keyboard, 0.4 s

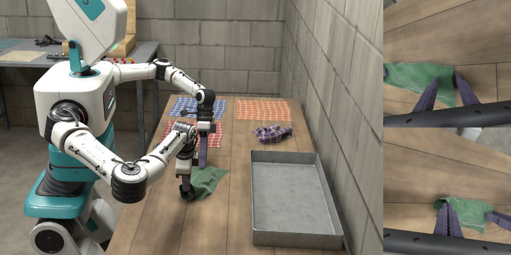R -17 824 1347, 3 94 34, 9 -34 93, 2. L 44 850 1553, -4 94 -34, 9 34 94, 48. Base. Camera 876, 0 41 91, 100 0 0

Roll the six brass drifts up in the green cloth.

R> x2 L> d1 f3 i4 l1
